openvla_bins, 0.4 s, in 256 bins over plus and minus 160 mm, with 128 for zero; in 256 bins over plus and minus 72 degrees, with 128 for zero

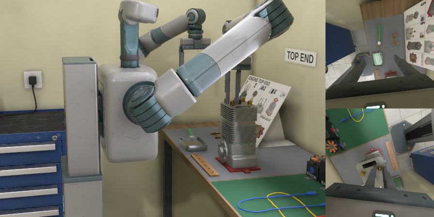R 259 -29 1650, 0 98 21, -96 -5 26, 22. L 144 -147 1982, 0 98 21, 98 -5 21, 108. Base. Camera 1428, 0 -98 -21

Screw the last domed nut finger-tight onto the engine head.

128 128 128 128 42 110 44 128 128 128 128 128 128 214 128 128 128
